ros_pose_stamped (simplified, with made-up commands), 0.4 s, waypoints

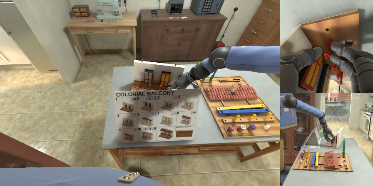R 751 39 867, 25 43 -87, -97 18 -19, 19, tips 0 -21 176, 15 19 178, -15 21 178. Base. Camera 130 25 1481, 60 25 -76, 38 -93 0
pose: {position: {x: 0.7506, y: 0.0388, z: 0.8672}, orientation: {x: -0.635, y: 0.729, z: 0.084, w: 0.242}}
gripper: {position: 0.0188}
thumb: {thumb_x: 0.0000, thumb_y: -0.0213, thumb_z: 0.1763}
index: {index_x: 0.0152, index_y: 0.0192, index_z: 0.1780}
middle: {middle_x: -0.0152, middle_y: 0.0208, middle_z: 0.1779}
base: {forward: 0.0000, left: 0.0000, turn_left: 0.000}

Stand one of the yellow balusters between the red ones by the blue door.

pose: {position: {x: 0.7508, y: 0.0052, z: 0.9194}, orientation: {x: -0.635, y: 0.729, z: 0.083, w: 0.242}}
thumb: {thumb_x: 0.0000, thumb_y: -0.0214, thumb_z: 0.1763}
index: {index_x: 0.0152, index_y: 0.0195, index_z: 0.1781}
middle: {middle_x: -0.0152, middle_y: 0.0209, middle_z: 0.1781}
